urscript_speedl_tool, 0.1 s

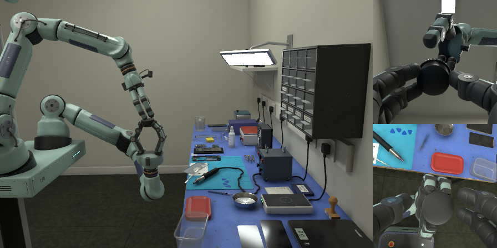R -160 204 1160, 38 91 -16, -2 -16 -99, 62, tips 0 -43 177, 15 41 178, -15 42 178. L -167 259 1151, 0 -100 0, -99 0 12, 35, tips 0 29 176, 15 -28 178, -15 -28 177. Camera 572, -1 22 98, 100 4 0

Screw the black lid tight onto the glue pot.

speedl(in_tool([-0.004, 0.007, 0.002, 0.12, -0.25, 0.01]), a=5) # right
rq_move(151) # right
set_thumb([0.000, 0.000, 0.000]) # right
set_index([0.000, 0.000, 0.000]) # right
set_middle([0.000, 0.000, 0.000]) # right
speedl(in_tool([0.000, 0.000, 0.000, 0.00, 0.00, 0.00]), a=5) # left
rq_move(221) # left
set_thumb([0.000, 0.000, 0.000]) # left
set_index([0.000, 0.000, 0.000]) # left
set_middle([0.000, 0.000, 0.000]) # left
